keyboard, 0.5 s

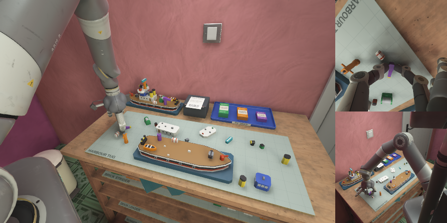R -247 473 644, 0 100 0, -44 0 90, 10, tips 0 -17 175, 30 119 162, 0 16 177, -30 119 161. Base. Camera 505, -3 53 85, 100 5 0

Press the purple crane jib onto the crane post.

> d5 r25 s4 e13 x10 thumb 0 23 -13 index 0 -12 8 middle 0 -33 -22 ring 0 -13 8
